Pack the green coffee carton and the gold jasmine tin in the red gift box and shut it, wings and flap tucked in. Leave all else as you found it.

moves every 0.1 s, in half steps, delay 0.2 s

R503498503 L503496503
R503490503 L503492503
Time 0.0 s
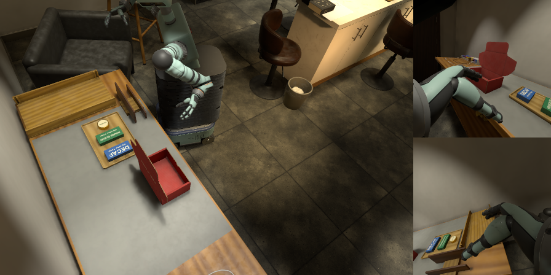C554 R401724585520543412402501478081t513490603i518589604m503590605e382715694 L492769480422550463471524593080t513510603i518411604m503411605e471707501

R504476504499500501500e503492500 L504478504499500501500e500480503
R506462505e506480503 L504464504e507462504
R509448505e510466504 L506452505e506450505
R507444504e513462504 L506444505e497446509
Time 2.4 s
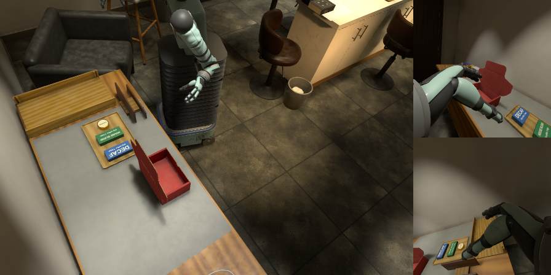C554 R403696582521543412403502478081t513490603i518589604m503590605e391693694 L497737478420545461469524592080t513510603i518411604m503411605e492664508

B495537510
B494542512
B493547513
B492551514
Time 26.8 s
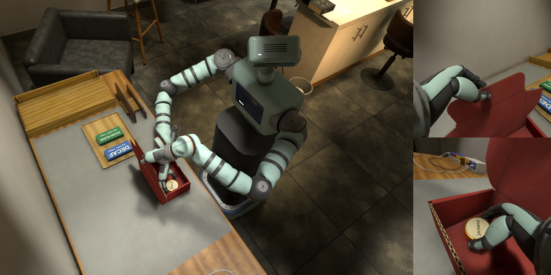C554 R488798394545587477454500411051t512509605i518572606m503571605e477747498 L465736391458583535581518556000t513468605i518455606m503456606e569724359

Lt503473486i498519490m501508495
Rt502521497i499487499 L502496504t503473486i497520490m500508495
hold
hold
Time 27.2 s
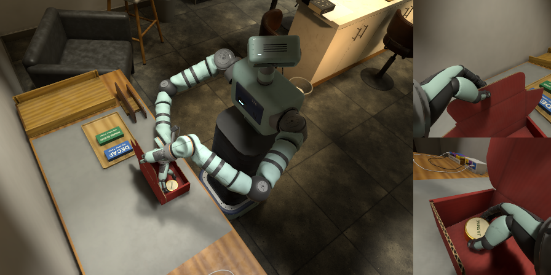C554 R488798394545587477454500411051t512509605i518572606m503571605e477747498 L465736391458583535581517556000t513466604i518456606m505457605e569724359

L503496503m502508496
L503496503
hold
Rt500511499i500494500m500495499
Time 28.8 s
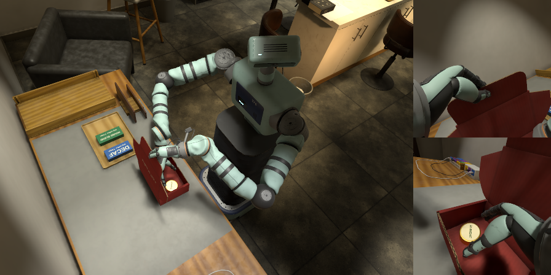C554 R485783399542588478457498410078t512494605i518585606m503584606e472740503 L472737395432572517569554548000t514466604i518456606m505457605e576736358

R460468580499476527500 L517510516477500530500
R453484582498474526500 L516514515478500529500
R450490582498474526500 L517520514480500528500
R449494581499474527500 L517526514481500526500e525550518
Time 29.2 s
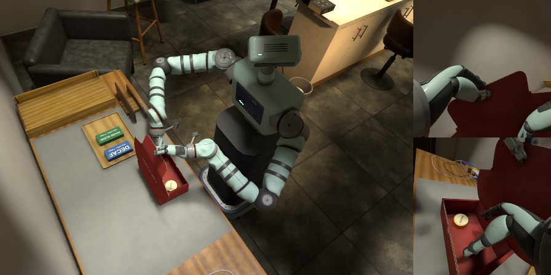C554 R477774416527595482473490404078t512494605i518585606m503584606e468731517 L476739398418556507554575538000t514466604i518456606m505457605e581748360

R444494577499476527500e505482562 L516530512481500526500e525548520
R437498570499476527500 L510536510482500525500e523550525
R431502559499476527500 L507540507482500525500t501477489e521548528
R424506549499476527500 L503540506482500525500
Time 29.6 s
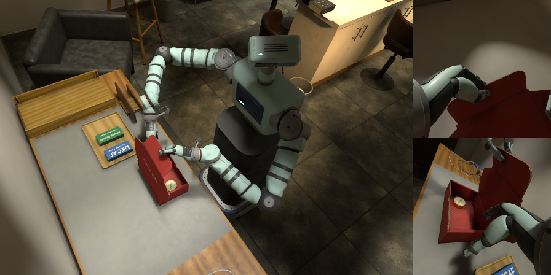C554 R465773433510598485494485401078t512494605i518585606m503584606e469727533 L480742401408539501537589526000t514465604i518455606m505456605e587759363

R415508541499476527500 L499540501484498523500
R413508537498476528500 L497538500484498520500
R413508534498476528500 L499532499486500517500t503475487i498519490
R413508534498476528500 L497516497496500504500
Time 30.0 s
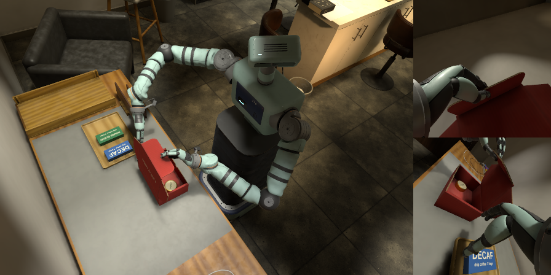C554 R446775444493598484516485402078t512494605i518585606m503584606e471728540 L481749402402520496519597514000t512467604i518457606m505455605e592769369

R415508535498476528500 L494490495509500484500t504474487i498517491
R415508535498476528500 L488472492520500472500
R415510535498476528500 L487464491520500470500
R417516529500476530500 L484460488520502470500
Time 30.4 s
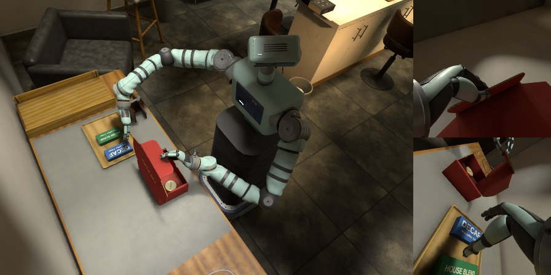C554 R426777452477595479537489408078t512494605i518585606m503584606e471733539 L480750401402522496521597515000t512467604i518458605m505455605e592771371

R423530524499478527500 L481460485522500471500
R442538515499482521500 L486468489515500478500
R470540502501490517500 L494484495505500489500
R490528496502496510500
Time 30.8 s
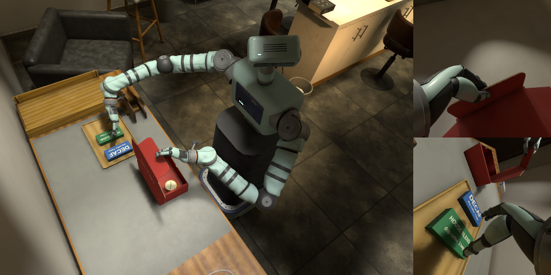C554 R408783458463589472554496416078t512494605i518585606m503584606e470738529 L476743399409542501541587529000t513467604i518458605m505457605e587763366

R499510499502498504500
hold
hold
hold
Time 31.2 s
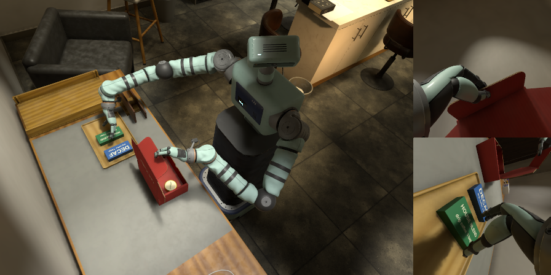C554 R404788458460587471557499418078t512494605i518585606m503584606e470740522 L475742398411545502544585530000t513467604i518457605m505457605e585760365

Lt505474487i498518491m499508496
R507496498 L504498498
hold
hold
Lm501507496
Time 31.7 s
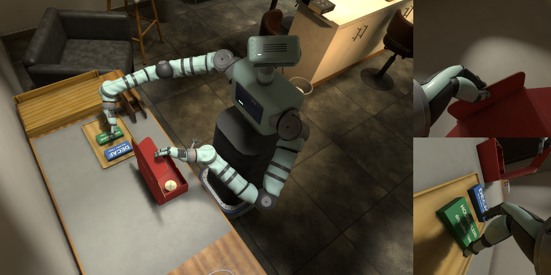C554 R405788458459587471557499418078t512494605i518585606m503584606e470740522 L475742398411545502544585530000t513466604i518457606m503456605e585760365

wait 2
R506514500 L504496498t502486495i499510496m501504499
R508532500 Lt499500500i500501500m499500500
R507536498 Lt500501500i500499500m500499500
R504530501 L504496501t500502500i500498500m499498500
R504516501 Li500496500m500498499
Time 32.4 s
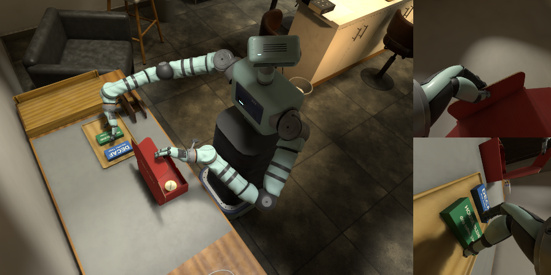C554 R405792458460587471557499418078t512494605i518585606m503584606e471742521 L475742398411545502544585530000t513467605i518456606m503456606e585760365

R504502501 Lt500502500i500496500m500497500
Lt500508500i500488499m500491500
Lt500513499i500481497m501489500
R504496501 Lt500517500i500478497m501485500
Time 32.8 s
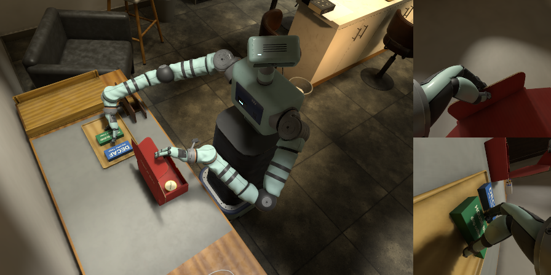C554 R405797458460587471557499418078t512494605i518585606m503584606e472744519 L476742398411545502544585530002t513470605i518455606m502454605e585760365

Lt500518500i500480499m501484500
Lt500519500i500483501m500482500
Lt500512500m500485500
hold
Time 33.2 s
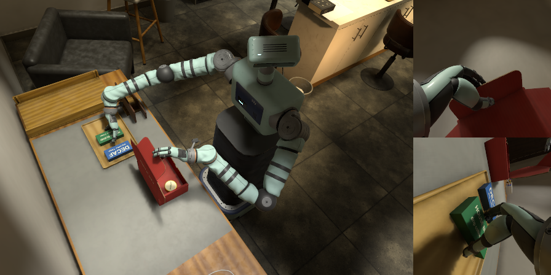C554 R405797458459587471557499418078t512494605i518585606m503584606e472744519 L476742398411545502544585530031t513483605i518437604m503441605e586760365

Rt500502500m500498500 L504494498
Rt500508500i500494500m500492500 L515486495501502499500e509484487
R504498501t500511500i500490500m500489500 L528478493503504497500e518476478
Rt500510500i500491500m500489500 L532476489504504496500e522474477
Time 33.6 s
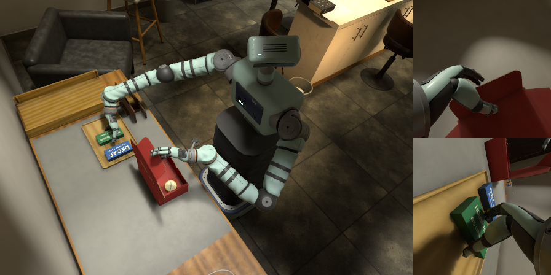C554 R405797458459587471557499418078t512494605i518585606m503584606e472744519 L476742398411545502544585530061t513498605i518423605m503424605e586760364

Rt500510499i500492499m500488499 L531478482508502494500e523472475
Rt500510500i500491500m500495500 L527480474511502491500e525468474
R504492498t500498500i500491500m500501500 L526484469514502488500e527466474
R507470501t500505500i500501500m500499500 L520490464517500485500
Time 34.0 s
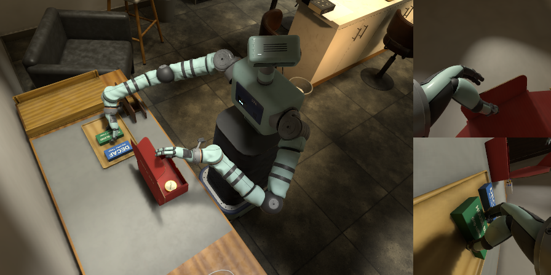C554 R405797458459587471557499418056t513505605i518574606m503573606e472744519 L482737396412548506547582532062t513498605i518423605m503423605e590754359

R510448504t500511500i500499500m501497499e495478531 L516494457518500484500
R524438501t501518499i500497500m501495499e494474547 L514496456518500484500
R542436493t500515499i500494500e499478554 L516498454518500484500
R567450487500502500500i500492500m500493499e505484559 L516498454519500482500
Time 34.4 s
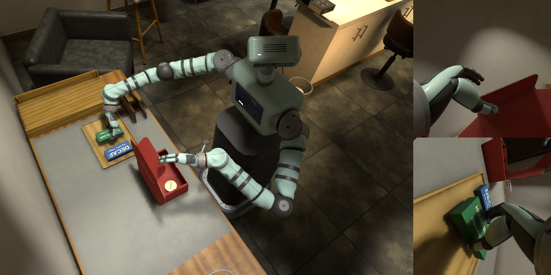C554 R406792458459587471557500418055t513505605i518573606m503572606e471742524 L486736388418556513556572541062t513498605i518423605m503423605e597746354

R588464479e508486559 L514496456521498484500
R598472474e509486549 L514498456519498485500
R601476471499500499500e507484537 L514500456518500484500
R601474471 L513498454519500482500
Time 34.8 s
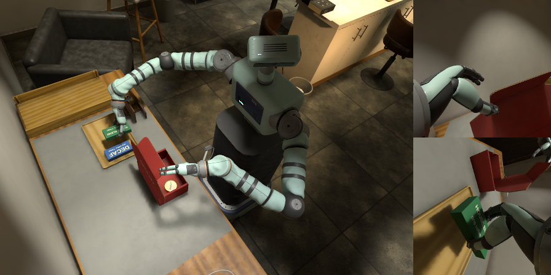C554 R420782455458587472556501417053t513507605i518573606m504573605e472737538 L489736378426563522564557551062t513498605i518423605m503423605e603736349

R601474471 L513498454519498482500
R599476467499500499500 L514500456519498482500
R595478457 L513500457519500482500
R586482444 L509502459518500484500
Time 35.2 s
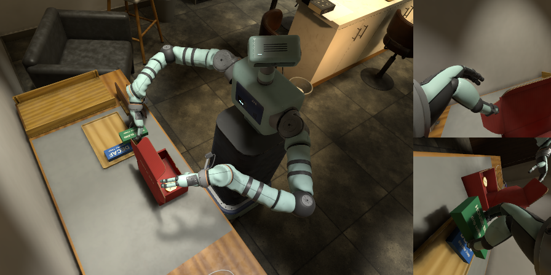C554 R441777448458587472556500417053t513507605i518573606m503573605e473733545 L491737368434569531570541558062t513498605i518423605m503423605e608725347

R574486430500500500500 L505508463518500484500
R565492419500502500500 L496518469519500482500
R557496413 L488526478519498485500
R551502414 L483528486517498485500
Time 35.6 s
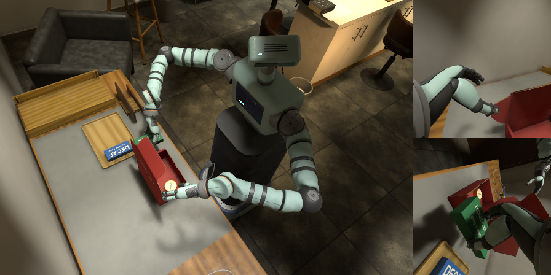C554 R460774436458586473555500417053t513507605i518573606m503573605e471732539 L493739359443571542574522563062t513498605i518423605m503423605e609717347

R548506419 L481528494514500488500
R539506438 L483524498511500491500
R528506458 L486522500507500493500
R514502480 L492510503504500496500
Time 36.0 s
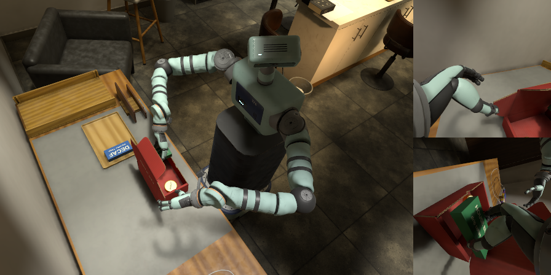C554 R471775416458587473554500416053t513507605i518573606m503573605e470737519 L489745355451571551576505565062t513498605i518423605m503423605e603718347

hold
hold
R502496504
hold
